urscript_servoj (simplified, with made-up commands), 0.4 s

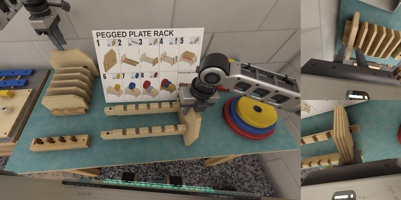R joints 56 40 -74 117 65 -92 63, 357 -119 95, -1 6 -100, 15 -99 -6, 15. L joints 80 35 -61 34 67 -96 -85, 588 415 194, 0 0 -100, -99 -15 0, 32. Torso joints 404. Base. Head 4 56. Camera 111 5 525, 56 4 -83, 7 -100 0
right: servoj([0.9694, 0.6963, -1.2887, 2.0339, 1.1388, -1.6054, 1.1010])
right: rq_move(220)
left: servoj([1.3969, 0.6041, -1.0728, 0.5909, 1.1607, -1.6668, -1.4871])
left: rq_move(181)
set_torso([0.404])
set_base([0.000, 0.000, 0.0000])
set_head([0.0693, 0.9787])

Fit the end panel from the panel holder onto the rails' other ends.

right: servoj([0.9617, 0.7128, -1.2764, 2.0386, 1.1511, -1.5823, 1.0867])
right: rq_move(253)
left: servoj([1.3720, 0.5956, -1.0714, 0.5777, 1.1560, -1.6374, -1.4911])
set_base([0.000, 0.000, 0.0001])
set_head([0.0686, 0.9767])
